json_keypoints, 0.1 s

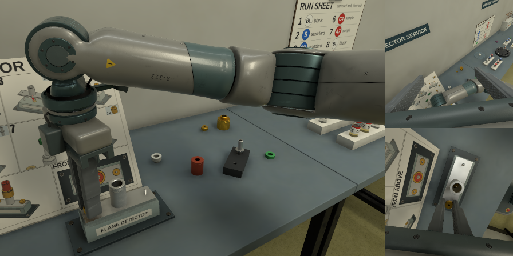R 630 67 63, 0 0 -100, -99 -13 0, 18. L 555 41 590, 60 -58 -55, -67 -74 6, 128. Camera 238 143 402, 72 -52 -46, -57 -82 3
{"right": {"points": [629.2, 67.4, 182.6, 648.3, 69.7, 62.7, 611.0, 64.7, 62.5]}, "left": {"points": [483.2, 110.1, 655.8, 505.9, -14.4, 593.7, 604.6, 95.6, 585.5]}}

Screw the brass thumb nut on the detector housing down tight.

{"right": {"points": [629.1, 67.6, 184.5, 655.7, 70.8, 64.6, 603.5, 63.8, 64.4]}, "left": {"points": [483.3, 110.2, 655.7, 506.0, -14.3, 593.6, 604.7, 95.7, 585.5]}}
